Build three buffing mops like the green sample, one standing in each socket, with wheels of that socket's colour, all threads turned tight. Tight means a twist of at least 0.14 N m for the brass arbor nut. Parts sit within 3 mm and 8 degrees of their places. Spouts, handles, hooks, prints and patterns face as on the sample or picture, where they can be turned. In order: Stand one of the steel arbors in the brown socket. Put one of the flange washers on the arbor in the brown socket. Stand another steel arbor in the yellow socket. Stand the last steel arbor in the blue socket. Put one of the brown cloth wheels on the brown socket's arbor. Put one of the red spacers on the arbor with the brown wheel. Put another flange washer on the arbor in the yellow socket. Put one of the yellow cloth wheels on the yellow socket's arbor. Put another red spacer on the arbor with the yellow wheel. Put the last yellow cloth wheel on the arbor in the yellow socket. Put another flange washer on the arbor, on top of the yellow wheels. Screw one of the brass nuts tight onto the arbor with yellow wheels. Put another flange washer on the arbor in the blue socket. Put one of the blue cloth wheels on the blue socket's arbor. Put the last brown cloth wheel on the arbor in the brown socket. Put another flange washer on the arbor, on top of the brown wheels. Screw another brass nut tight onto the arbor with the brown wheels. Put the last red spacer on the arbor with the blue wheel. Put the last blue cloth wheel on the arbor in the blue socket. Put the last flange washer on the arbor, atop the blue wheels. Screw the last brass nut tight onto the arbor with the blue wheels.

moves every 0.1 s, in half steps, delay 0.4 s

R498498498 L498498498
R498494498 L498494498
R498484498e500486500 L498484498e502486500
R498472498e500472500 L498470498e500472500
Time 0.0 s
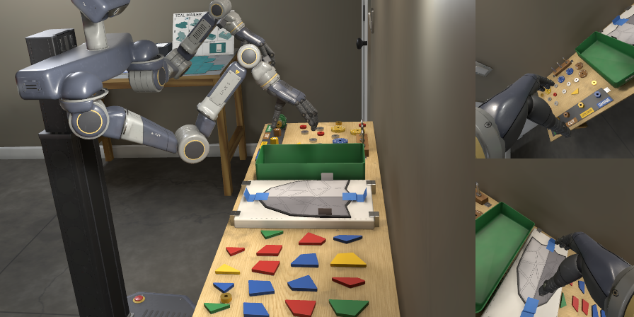C523 R529640640500600500597500477096t515488623i521606624m504606625r487607622l472604602e454646635 L505621752500600500403500523096t515512623i521394624m504394625r487393622l472396602e430620788

R496458499e500460500 L496458499e502462500
R496450499e502452502 L496448499e504454499
R498450498e502452502 L497450496e504454499
R498458498e502458500 L497458496e502460500
R498460498e500462500 L498460498e502464500
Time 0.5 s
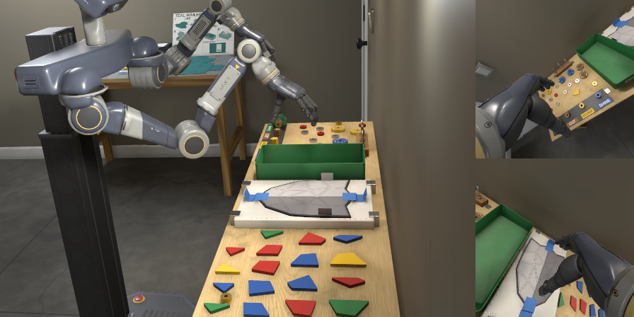C523 R529635640500600500597500477096t515488623i521606624m504606625r487607622l472604602e454643635 L505616752500600500403500523096t515512623i521394624m504394625r487393622l472396602e430617788

R498460498e500460500 L498460498e502462500
R498460498e500460500 L496460499e500462500
R496462499e500462500 L496462499e500464500
R496462499e500462500 L496460499e502464500
R498460498e500462500 L498460498e502462500
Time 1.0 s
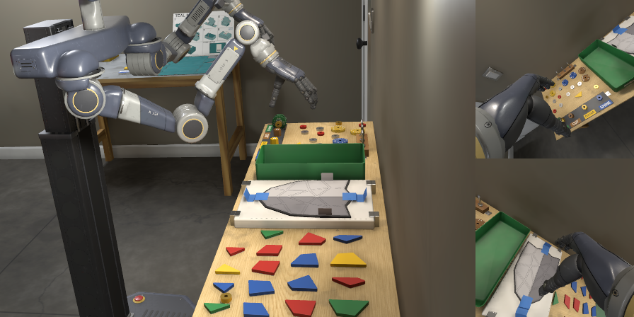C523 R529622640500600500597500477096t515488623i521606624m504606625r487607622l472604602e454631635 L505603752500600500403500523096t515512623i521394624m504394625r487393622l472396602e431605788

R498462498e500462500 L498462498e502464500
R497464496e500464500 L498464498e500466500
R497472496e498470498 L497472496e498470500
R496484499e496482499 L496484499e498482500
L496494499
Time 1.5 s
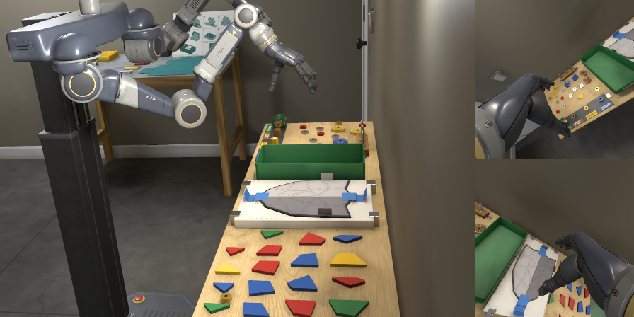C523 R529612640500600500597500477096t515488623i521606624m504606625r487607622l472604602e454620635 L505593752500600500403500523096t515512623i521394624m504394625r487393622l472396602e430594788

hold
hold
hold
R494500499
R476508502
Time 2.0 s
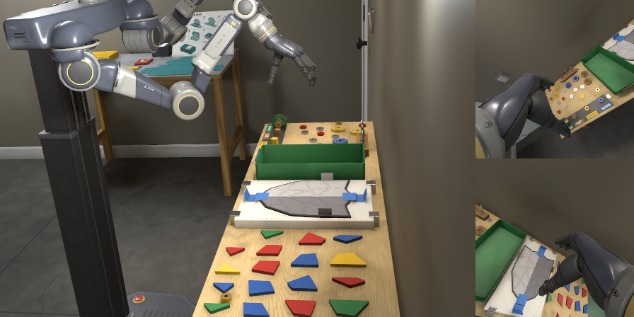C523 R529607640500600500597500477096t515488623i521606624m504606625r487607622l472604602e454614635 L505588752500600500403500523096t515512623i521394624m504394625r487393622l472396602e430588788

R457518508
R442528515
R434532516
R440528515
R453520510
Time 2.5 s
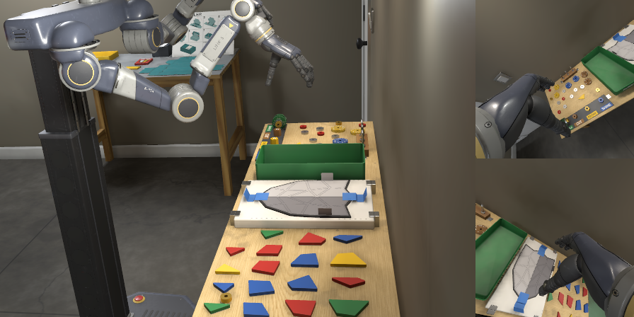C523 R526608641500600500597500477096t515488623i521606624m504606625r487607622l472604602e453615635 L505588752500600500403500523096t515512623i521394624m504394625r487393622l472396602e430588788

R474510505
hold
hold
hold
hold
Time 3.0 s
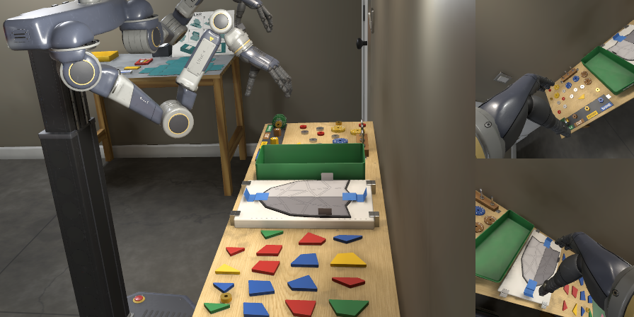C523 R512616645500600500597500477096t515488623i521606624m504606625r487607622l472604602e444627636 L505588752500600500403500523096t515512623i521394624m504394625r487393622l472396602e430588788

hold
R495498497
R495498497
R495498497
hold
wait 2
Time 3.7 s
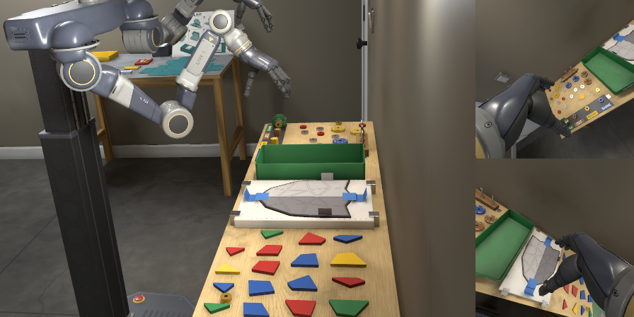C523 R511616645500600500597500477096t515488623i521606624m504606625r487607622l472604602e444627636 L505588752500600500403500523096t515512623i521394624m504394625r487393622l472396602e430588788

B505505502
B513515505
B521525508
B528534511
B534540513
B538544514
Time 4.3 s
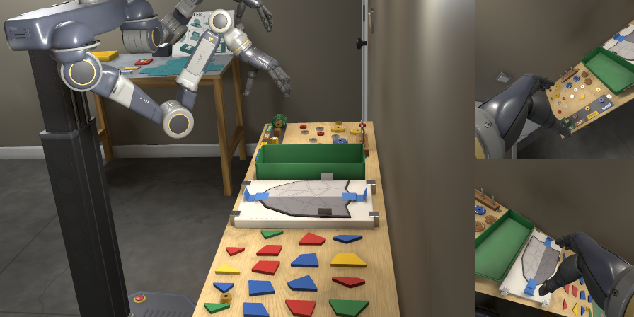C523 R512615646500600500597500477096t515488623i521606624m504606625r487607622l472604602e445628637 L505587752500600500403500522096t515512623i521394624m504394625r487393622l472396602e431588788

B539546515
B537545515
B534541513
B530536511
B524528510
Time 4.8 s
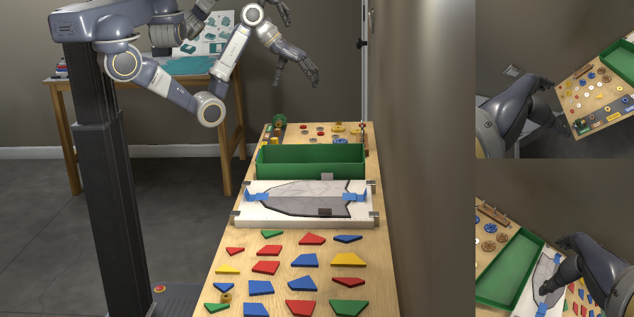C523 R536616669500600500598500482096t515488623i521606624m504606625r487607622l472604602e466627655 L525588776500600500402500518096t515512623i521394624m504394625r487393622l472396602e446588805

B516519507
B508509503
hold
hold
hold
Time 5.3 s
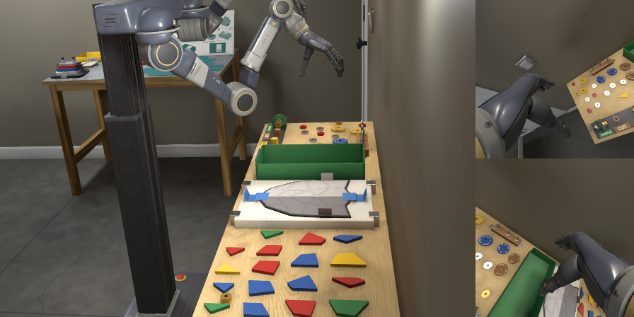C523 R557616693500600499599500487096t515488623i521606624m504606625r487607622l472604602e489628676 L540589799499600499401500513096t515512623i521394624m504394625r487393622l472396602e461588826

hold
hold
hold
hold
hold
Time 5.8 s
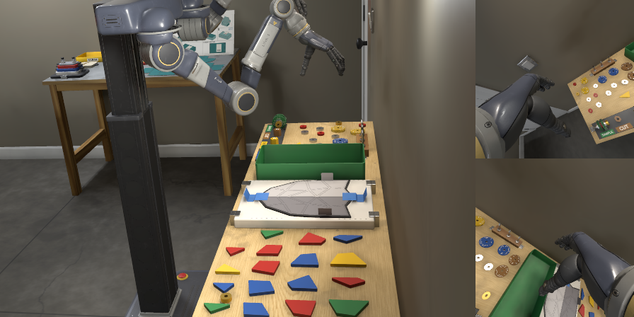C523 R557615692500600500599500487096t515488623i521606624m504606625r487607622l472604602e491628678 L540587798500600500401500513096t515512623i521394624m504394625r487393622l472396602e462588828

hold
hold
Le519518495
Le541540489
Le554548482
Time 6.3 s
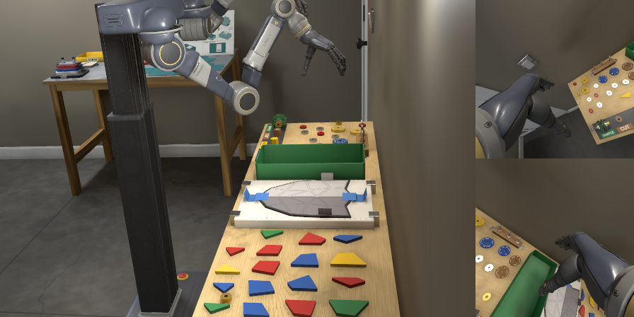C523 R557616693500600500599500487096t515488623i521606624m504606625r487607622l472604602e491628678 L541588799500600500401500513096t515512623i521394624m504394625r487393622l472396602e463588828

Le559548477
Le555540476
Le545530478
hold
hold
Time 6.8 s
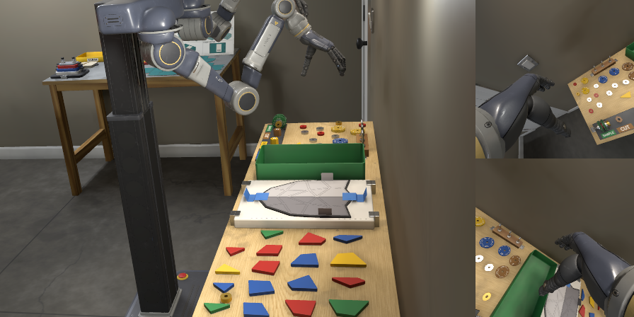C523 R558616694500600500599500487096t515488623i521606624m504606625r487607622l472604602e491628678 L541588799500600500401500513096t515512623i521394624m504394625r487393622l472396602e470595825

hold
Lm500502500
Li498500500m500519499r500511501l500502501
Li496500500m500544485r500542494l502524507
Li495500500m501555462r502564467l506554496
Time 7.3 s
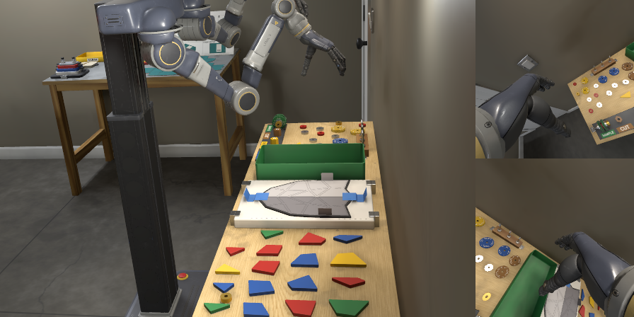C523 R558616693500600500599500487096t515488623i521606624m504606625r487607622l472604602e491628678 L541588799500600500401500513096t515512623i521394624m504394625r487393622l472396602e478601821

Lm502542456r503552448l507561468
Li498500500m502518468r502523455l504538454
Lr501503476l502512463
Lm501501494l500500483
Lm500500496r500499497
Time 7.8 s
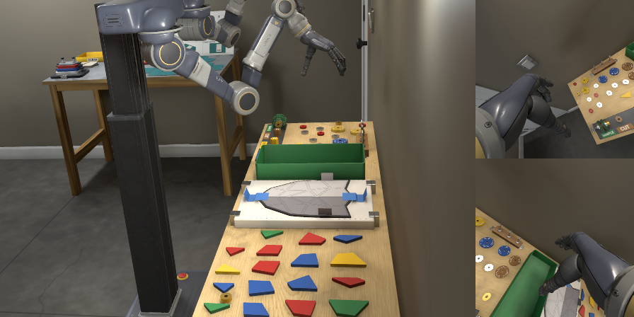C523 R558616693500600500599500487096t515488623i521606624m504606625r487607622l472604602e491628678 L541588799500600500401500513077t515512623i517395624m505447600r488449603l476437606e478601821

Rm500498500 Lr500500498
Ri498500500m500481499r500489501l500498501
Ri496500500m500456485r500458494l502476507
Ri495500500m502445462r502436467l506446496
Rm502458456r503449447l507439468
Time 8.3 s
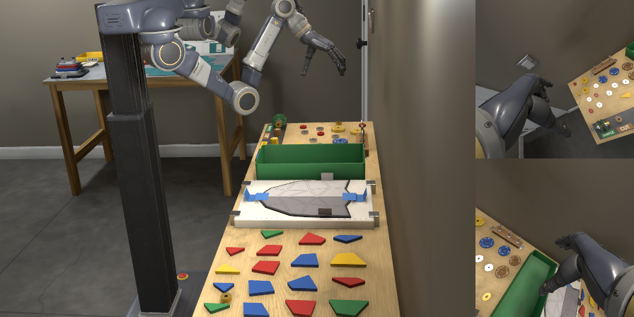C523 R558616693500600500599500487096t515488623i521606624m504606625r487607622l472604602e491628678 L541588799500600500401500513072t515512623i516394624m506456575r490459567l478461560e478601821

Ri498500500m502482468r502476456l504462454
Rl502488463
Rm500499494l500500483
Rt500501500i500499500m500500496r500501495l501500494 Lt500499500i500501500
R492502489t500509501i500491501 L503506491500498500500t500491502i500509502e496502501
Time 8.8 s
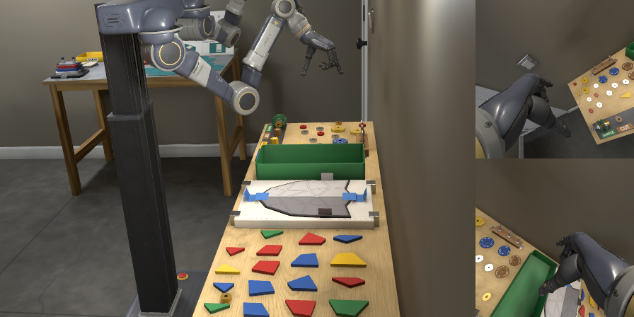C523 R557616693500600500599500487072t515488623i516604624m506545585r490540581l478542587e491628678 L541588799500600500401500513072t515512623i516394624m506456575r490460566l478462560e478601821

R485506474500502500500t500513501i500488501 L513520483500494500500t500488501i500512501e489502504
R477514451500506500500t500514499i499485495 L523536471500490500500t500486499i500515496e481498507
R469522430500508500500t500512493i500486489 L532548462500486500500t500489495i500512492e475490510
R461526418500508500500t500513486i501486483 L537556457500484498500t500489489i501514483e489496504
R458528412500508500500t500511485i501489488 L541558454500484498500t501488484i501511486e509514494
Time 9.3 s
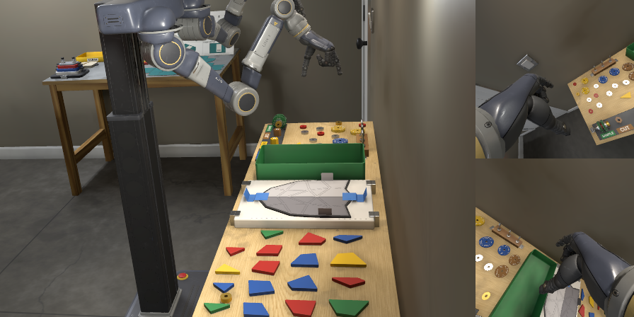C523 R557616692500600500599500487064t515493624i516599625m506544575r490540567l479539560e491628678 L542589798500600500401500512065t515507624i516400625m506456575r490460566l478462560e478601821

R457528408500508500500t501511489i500497494 L543560454500484498500t501489487i501510491
R457528408500510500500t500505494i500497498 L543560456502482500500t501487492i501510498
R457530408500510500500t500503498 L541560456502482500500t500490497i500505500
R457530408500508502500t500501499i500498499 L539560456500484498500t500496499i500505500
R455530408500508502500t501505499i501496499m500500498r500500498l500501499 L539560454500484498500i500504500
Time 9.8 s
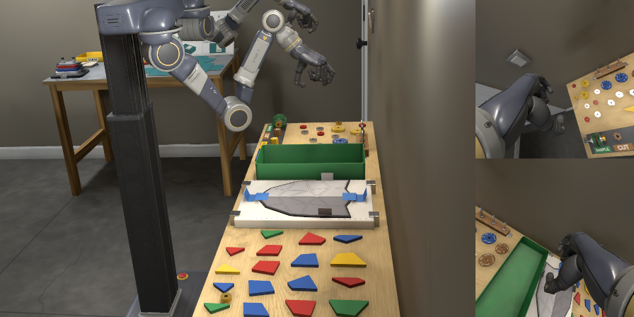C523 R548623671500600500598500479031t516514610i516577608m506544575r490540566l479539559e485637670 L552604788500600499400500498032t516487611i517423608m506456575r490460566l478462560e476601822

R455530408498510500500t500502500i500498500m500500499r500500499l500501500 L541560454500484500500t500501500
R457530406498510500500t501505499i501495499m500500497r500500498l500500498 L541560456500484500500t500499500i500502500e539514471
R457528406500510500500t500498501i500501501m500500501r500500501l500500501 L541558456502482498500t501496500e540524462
R457528408500508500500t500498500 L541558456502482498500t500499500i500501500
R457530408500508500500 L541560454500484500500t500497499i500504498m500500498r500500499l501499499
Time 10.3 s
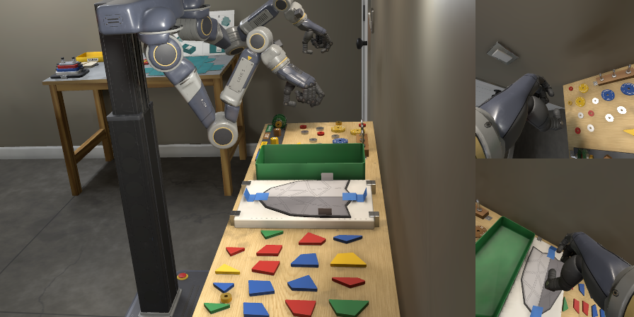C523 R536632646500600500596500471023t516521606i517573607m506544574r490540565l479539559e476646659 L565622776500600500402500482018t517477606i517432608m506456575r490460566l478462560e485608816

R457530408500510500500 L541560456500484500500t500498500i500500499m500501500r500500499l501499500
R455530408500510500500 L541560456500482498500t500497499i500502499m500500499l501500499
R455530408498510500500 L541560456500482498500t501499500i500498501m500500501r500500501l500500501
R457530408498510500500 L541560456502484498500l500501500e538508451
R457530410500508500500 L541560456502484500500t500501501l500500501e538504449
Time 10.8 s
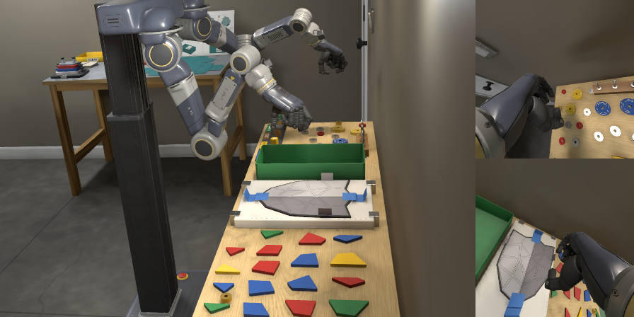C523 R525640620500600500593500462024t516520606i517573608m506544574r490540566l478539560e465652652 L577639764499600500406499466014t517474606i518435607m506456574r490460566l479461559e496615805

R457528410500508500500 L541560456500484500500e537504445
R457528408500510500500 L539562458500484498500
R457530408500510500500 L538562461500482498500l500500499
R456530410498510500500 L529558468500486498500
R456528410498510498500 L517550481500492498500
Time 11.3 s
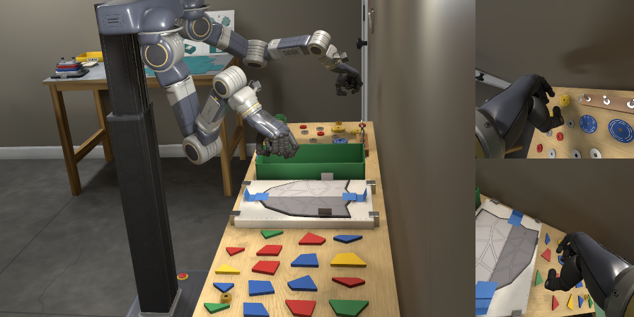C523 R512649592500600500589500454024t516520606i517573608m506544574r490540566l478539560e461653646 L590658750499600500414499450013t517473606i518434608m506456574r490460567l479461560e509618789

R457528410500510498500 L507534493500496498500
R457528410500510500500
R457528410498508500500
R456528412498510500500e522480453 L496498501500500500500
R456528412498510500500
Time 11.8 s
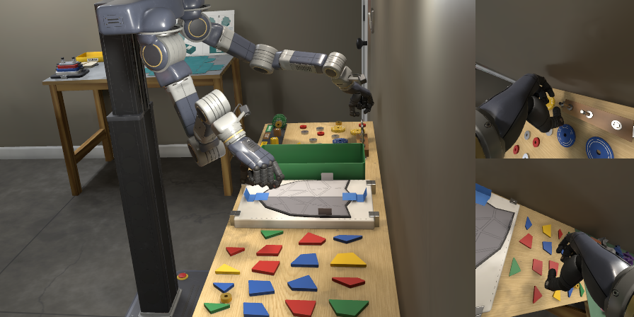C523 R501657569500600501584500446024t516520606i517573608m506544574r490540566l478539560e464652640 L598673743500600500419500441013t517473607i518434608m506456574r490460567l479461559e513620777

R457528410498510500500
R457528410498510500500
R457528410498508500500 L498498502
R458530414498508500500
R461532420498510500500
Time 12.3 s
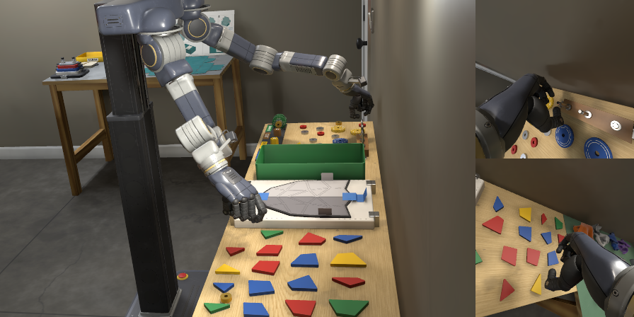C523 R490666543500600501579500439024t516520606i517573608m506544574r490540566l478539560e469646627 L597674743500600500420500440013t517473607i518434608m506456574r490460567l479461559e513621776

R471534438498508500500
R483538462
R493528483498502500500
R497510496
hold
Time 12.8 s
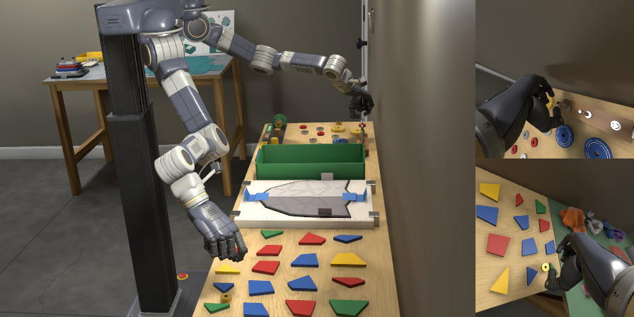C523 R479675519500600501574500433024t516520606i517574608m506544574r490540566l478539560e468638609 L598674743500600500420500441013t517473607i518434608m506456574r490460567l479461559e513621776

hold
hold
hold
hold
R499498506
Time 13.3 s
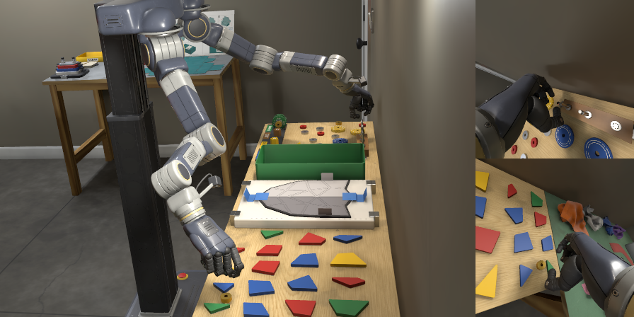C523 R477680515500600500573500432024t516520606i517574608m506544574r490540566l478539560e466636606 L598674743500600500420500441013t517473607i518434608m506456574r490460567l479461559e513621776

L496498503
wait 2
L498500502t500499500i500501500
L500510502t500498499i500502499r500500499
L501522504t501491497i501508497m500500498r500500498l500499499
L501528504t500498499i500502499m500500499r500500499l501500500
L498530502t501492497i501507497m500500498r500500498l501500499e501502492
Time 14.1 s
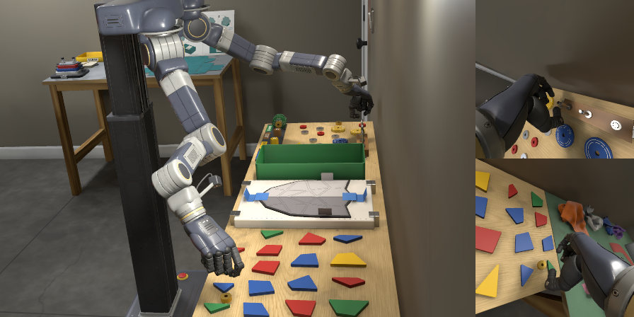C523 R478680516500600500573500432024t516520606i517574608m506544574r490540566l478539560e466637606 L597673743500600500420500441013t517473607i518434608m506456574r490460567l479461559e513621776

L498530500t500501502i500499502m500500501r500500501l500500501e501502492
L498524500t500499500i500503500r500499500l500499500e501504492
L496514503t500494498i501507498m500500498r500499498l500499498
Lt500502501i500498501m500500501r500500501l500500501
Li499496502l500501501
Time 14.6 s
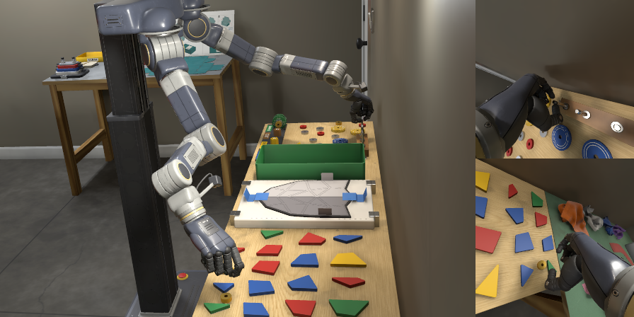C523 R478680516500600500573500432024t516520606i517574608m506544574r490540566l478539560e466637606 L598679743500600500420500440005t518467605i518438606m506457573r490460565l479461559e513622775

Lt500506503i499494503r500500502
Lt500497501i500503501
hold
Li501505500
Lt500497500i501505500
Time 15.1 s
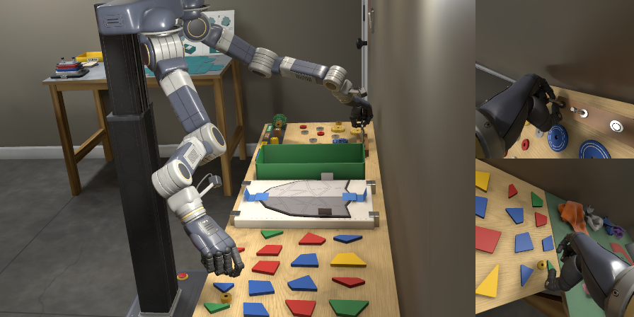C523 R478680516500600500573500432024t516520606i517574608m506544574r490540566l478539560e466637606 L598683743500600500420500441004t518466606i518439607m506457574r490460566l479461559e512623774

Li501505500
Lt500502499i500501499
Lt500500498i500502498m500500499r500500499l501500499
Lt500497497i500503497m500500497r500500497l501500497
hold
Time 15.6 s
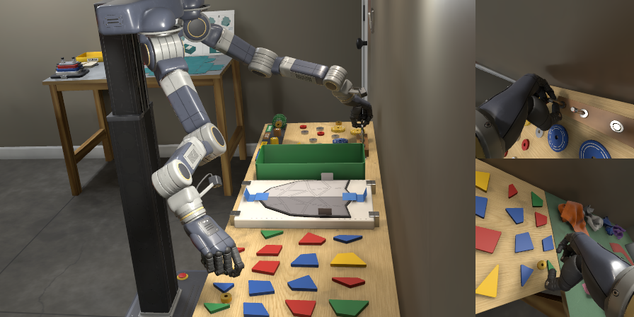C523 R478680516500600500573500432024t516520606i517574608m506544574r490540566l478539560e466637606 L598683743500600500420500441000t518464607i519443608m506457574r490459566l478461559e512623774

Li500504499m500500497r500500497l501500497
Lt501496499m500500497r500500497l500500498
Lm500500497l500500498
Li501504498m500500497r500500497l500500498
Lm500500497r500500497l501499498
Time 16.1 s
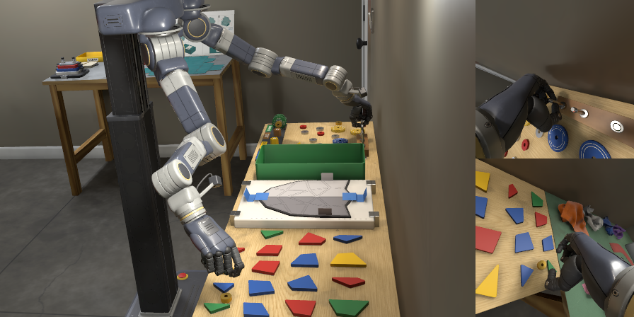C523 R478680516500600500573500432024t516520606i517574608m506544574r490540566l478539560e466637606 L598683743500600500420500441000t518464606i519445607m506457572r490459564l479461557e512623774

hold
L498496502m500500497r500499498l500499498
L498488502
L498474502
L491458504m500499499r499499499l500499499
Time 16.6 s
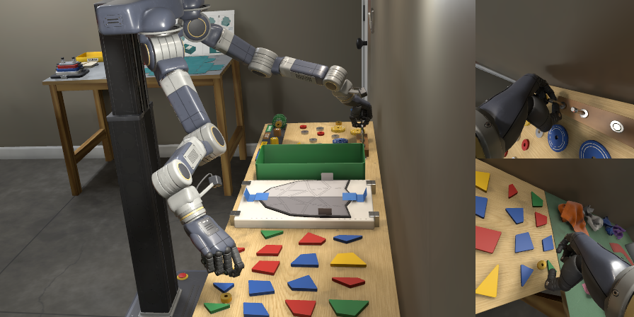C523 R478680516500600500573500432024t516520606i517574608m506544574r490540566l478539560e466637606 L598683743500600500420500441000t518464606i519445608m507456567r491460559l479460554e512623774

L477448510
L449458523
L421476534e453522557
L406490541e440528562
L402494544e431532555
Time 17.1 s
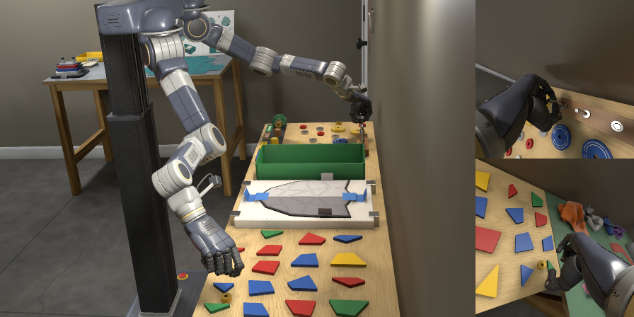C523 R478680516500600500573500432024t516520606i517574608m506544574r490540566l478539560e466637606 L597678744500600500420500440000t518464606i519445608m507456564r490459558l479459552e512622776

L402496542e425532548
L402496542e420528543
L400498542e413526538
L400498542e408522533
L400496542e406516529
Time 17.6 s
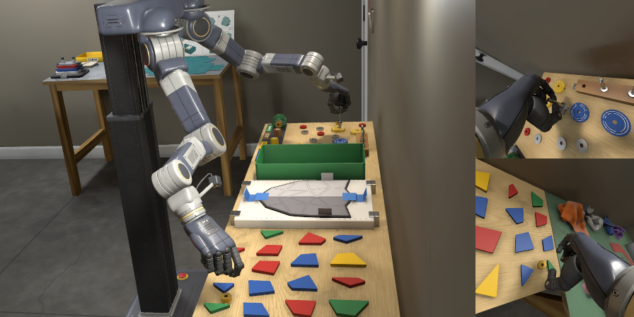C523 R477680516500600500573500432024t516520606i517574608m506544574r490540566l478539560e466637606 L577671752501600500420501440000t518464606i519445608m507456564r490458557l478459551e498628791

L400496542e402506530
L402496542e400496530
L406498541e400482530
L415502538e411464534
L426508531e435444544
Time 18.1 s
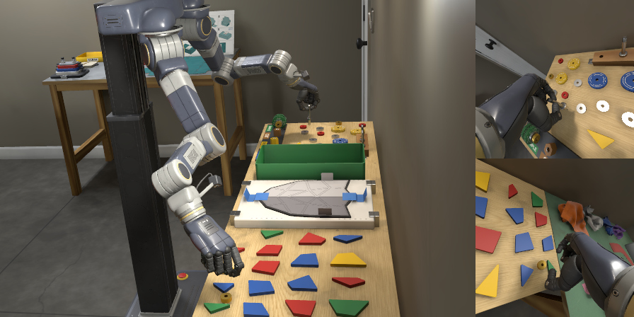C523 R478680516500600500573500432024t516520606i517574608m506544574r490540566l478539560e466637606 L550670764501600500420501440000t518464606i519445608m507456564r490458557l478459551e472635802

L449520521e465442543
L470528512e489456530
L487520506e501476516
L494506503
hold
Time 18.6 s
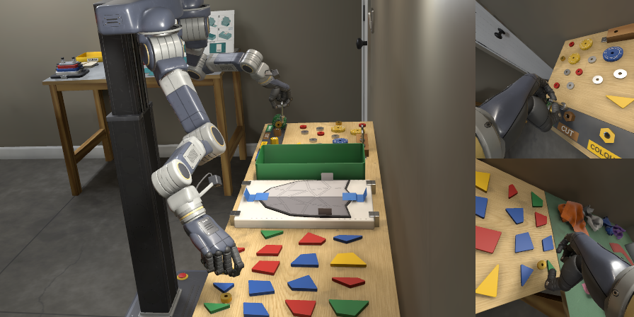C523 R477680516500600500573500432024t516520606i517574608m506544574r490540566l478539560e466637606 L526670774501600500420501440000t518464606i519445608m507456564r490458557l478459551e447627812

hold
L498504502506500497500e511498502
L500510502509500494500e517496505
L500512500507500495500e517492505
L498512500e516490507
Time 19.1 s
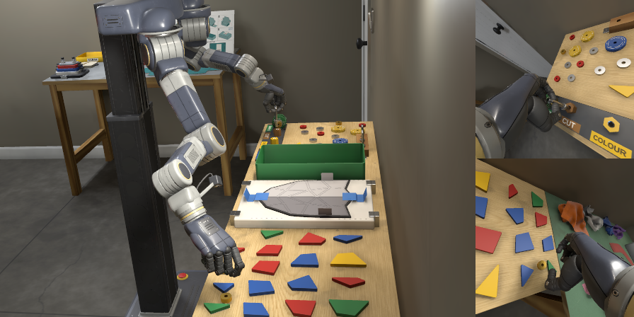C523 R478680516500600500573500432024t516520606i517574608m506544574r490540566l478539560e466637606 L522674775500600500420500441000t518464606i519445608m507456564r490458557l478459551e445621816

L498514500e516490507
L498514502e513490506
Le507492505
L498502500
hold
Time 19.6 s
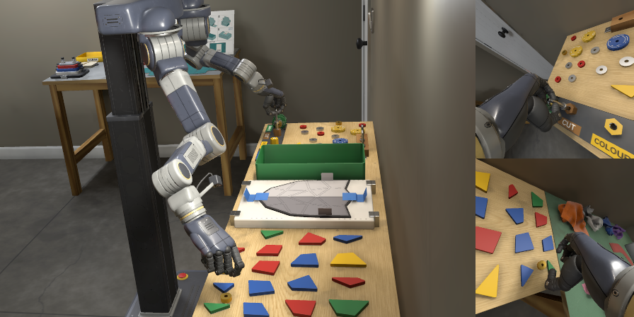C523 R478680516500600500573500432024t516520606i517574608m506544574r490540566l478539560e466637606 L522676775503600505420506441000t518464606i519445608m507456564r490458557l478459551e449619818

hold
L498506500e509496503
L498512500e515492505
L498514502e515490505
L498512502e515490505
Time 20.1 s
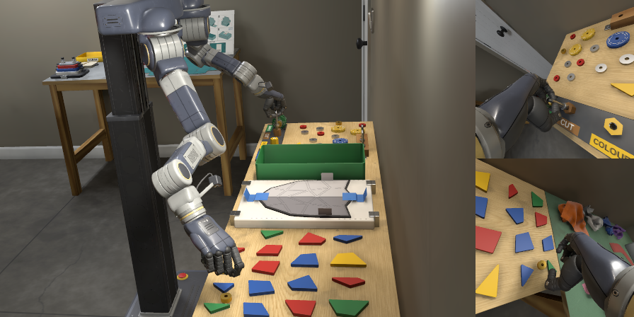C523 R478680516500600500573500432024t516520606i517574608m506544574r490540566l478539560e466637606 L522678775503600505420506441000t518464606i519445608m507456564r490458557l478459551e450618819

Le511494502
L498502500
hold
hold
Li500503498r500499499
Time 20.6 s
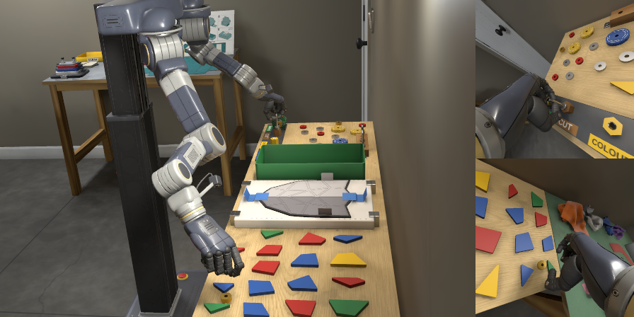C523 R478680516500600500573500432024t516520606i517574608m506544574r490540566l478539560e466637606 L522681775503600505420506441000t518464606i519445608m507456564r490458557l478459551e454616820

Lt500499500i500501500r500499500
Lt500501500i500499500r500501500
Lt500502500i500498500r500501500
Lt500504501i500497499
Lt500505501i500496499
